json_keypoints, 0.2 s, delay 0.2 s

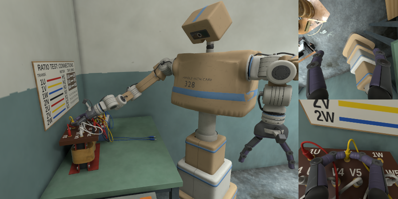R 589 -483 209, 76 -48 -43, -52 -86 4, 7, tips 0 -13 130, 0 10 131. L 251 331 182, 0 0 -100, 47 -88 0, 126, tips 0 75 146, 0 -74 147. Base. Camera 880 400 531, -69 -69 -23, -70 71 -3
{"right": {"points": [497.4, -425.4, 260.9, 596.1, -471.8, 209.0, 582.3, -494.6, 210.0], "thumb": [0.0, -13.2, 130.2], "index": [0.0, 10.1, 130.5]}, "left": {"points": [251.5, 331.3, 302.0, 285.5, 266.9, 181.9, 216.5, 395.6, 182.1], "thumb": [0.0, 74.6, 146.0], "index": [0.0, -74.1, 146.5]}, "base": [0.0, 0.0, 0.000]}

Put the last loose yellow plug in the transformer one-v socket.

{"right": {"points": [496.4, -425.3, 248.2, 593.4, -474.3, 196.4, 583.2, -491.5, 197.2], "thumb": [0.0, 5.2, 117.3], "index": [0.0, -15.9, 110.5]}, "left": {"points": [251.5, 331.3, 302.0, 285.5, 267.0, 181.8, 216.5, 395.7, 182.2]}, "base": [0.1, -0.1, 0.000]}
